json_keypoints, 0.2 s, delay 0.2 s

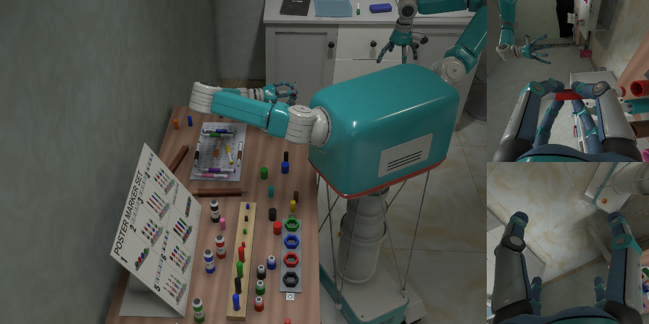R 341 -320 225, 0 0 -100, 31 95 0, 126, tips 0 -73 123, 72 0 123, 0 72 123, -72 0 123. L 412 93 155, -18 -98 -10, -66 20 -73, 19, tips 0 16 123, 16 0 122, 0 -17 122, -17 0 122. Base. Camera -950 879 1259, 68 -28 -68, -41 -91 -4
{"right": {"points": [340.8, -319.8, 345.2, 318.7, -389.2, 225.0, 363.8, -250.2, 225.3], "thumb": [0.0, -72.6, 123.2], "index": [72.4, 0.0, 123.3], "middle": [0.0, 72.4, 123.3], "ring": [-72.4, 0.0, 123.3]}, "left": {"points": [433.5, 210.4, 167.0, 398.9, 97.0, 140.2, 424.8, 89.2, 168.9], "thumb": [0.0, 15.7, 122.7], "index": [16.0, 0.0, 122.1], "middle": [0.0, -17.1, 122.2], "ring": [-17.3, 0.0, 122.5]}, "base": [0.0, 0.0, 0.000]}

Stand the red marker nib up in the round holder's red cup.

{"left": {"points": [428.3, 210.2, 153.7, 403.6, 93.4, 136.5, 420.8, 89.8, 153.6], "thumb": [0.0, 4.7, 117.2], "index": [2.3, 0.0, 115.2], "middle": [0.0, -2.3, 115.1], "ring": [-2.1, 0.0, 114.7]}, "base": [0.2, 0.0, 0.000]}
